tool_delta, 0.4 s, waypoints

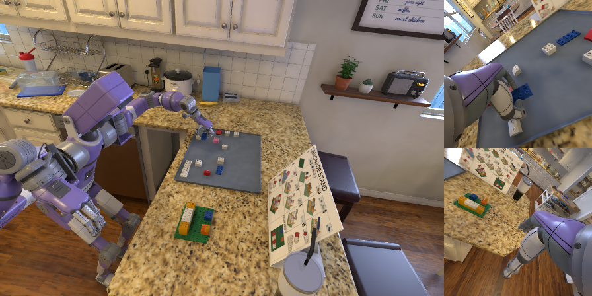R -336 537 383, 0 100 0, 96 0 -28, 96, tips 15 -12 123, 21 106 124, 4 106 125, -13 107 122. L -48 731 1115, -1 100 -1, -99 -1 12, 16, tips 17 -25 107, 17 -67 108, 6 -45 63, -10 -42 56. Base. Camera 782, 5 58 81, 100 -8 0

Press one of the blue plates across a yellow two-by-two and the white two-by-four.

R500500500 L649490497500503501485t500491497i501509497m500500500r500500500 B500500500
